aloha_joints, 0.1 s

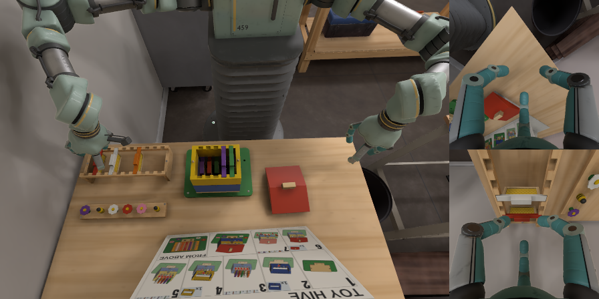R joints 116 61 -127 96 -131 105 -150, 482 -505 126, 0 -38 -93, 86 -47 19, 53, tips 0 -35 147, 30 17 146, -30 17 146. L joints 79 52 -74 104 -137 122 87, 487 288 104, 0 0 -100, 21 98 0, 59, tips 0 38 146, 33 -19 147, -33 -19 147. Torso joints 319. Base. Camera 781 -106 705, -46 -1 -89, 3 100 -3
[1.378, 0.900, -1.293, 1.817, -2.389, 2.123, 1.523, 0.42, 0.000, 0.038, 0.146, 0.033, -0.019, 0.147, -0.033, -0.019, 0.147, 2.018, 1.058, -2.214, 1.667, -2.285, 1.828, -2.619, 0.38, 0.000, -0.035, 0.147, 0.030, 0.017, 0.146, -0.030, 0.017, 0.146, 0.319, 0.000, 0.000, 0.000]

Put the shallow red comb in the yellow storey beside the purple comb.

[1.378, 0.900, -1.293, 1.816, -2.389, 2.123, 1.522, 0.42, 0.000, 0.038, 0.146, 0.033, -0.019, 0.146, -0.033, -0.019, 0.146, 1.983, 1.114, -2.227, 1.609, -2.297, 1.753, -2.670, 0.38, 0.000, -0.035, 0.147, 0.030, 0.017, 0.146, -0.030, 0.017, 0.147, 0.319, 0.000, 0.000, 0.000]
